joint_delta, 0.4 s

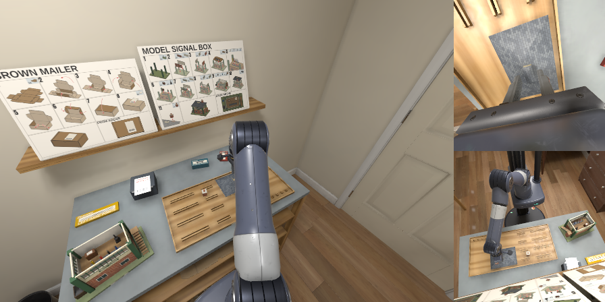R joints 28 56 64 0 60 -116, 558 -259 79, 0 0 -100, 100 -3 0, 35. Torso joints 516. Base. Camera 16 109 755, 68 -39 -62, -50 -87 0

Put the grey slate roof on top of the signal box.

R500510501500488500500 B500500500
